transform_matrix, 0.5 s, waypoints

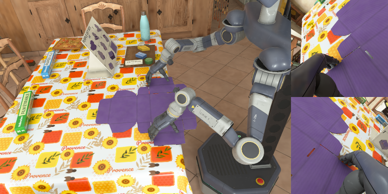R 493 -209 781, -10 0 -99, 99 0 -10, 96, tips 15 -12 123, 21 106 124, 4 106 125, -13 107 122, -28 104 102. L 494 208 781, -11 0 -99, -99 0 11, 96, tips 15 12 123, 21 -106 124, 4 -106 125, -13 -107 122, -28 -104 102. Base. Camera 536 952 1593, 3 -78 -62, -100 3 -8
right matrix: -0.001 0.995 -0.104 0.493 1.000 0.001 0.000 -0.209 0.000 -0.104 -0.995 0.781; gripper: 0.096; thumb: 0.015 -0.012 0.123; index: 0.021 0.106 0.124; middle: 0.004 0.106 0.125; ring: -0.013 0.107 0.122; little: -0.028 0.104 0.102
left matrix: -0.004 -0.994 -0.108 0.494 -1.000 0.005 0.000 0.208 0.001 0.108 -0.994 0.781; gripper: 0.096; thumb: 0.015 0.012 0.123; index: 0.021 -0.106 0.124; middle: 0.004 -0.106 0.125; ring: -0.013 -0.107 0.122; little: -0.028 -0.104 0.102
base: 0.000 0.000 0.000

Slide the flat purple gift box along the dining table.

right matrix: -0.015 0.991 -0.132 0.495 1.000 0.015 -0.002 -0.213 0.000 -0.132 -0.991 0.786; middle: 0.005 0.098 0.127
left matrix: -0.005 -0.991 -0.132 0.496 -1.000 0.005 -0.001 0.209 0.001 0.132 -0.991 0.787; gripper: 0.084; thumb: 0.015 -0.002 0.124; index: 0.021 -0.092 0.125; middle: 0.004 -0.105 0.125; ring: -0.013 -0.094 0.122; little: -0.028 -0.095 0.107
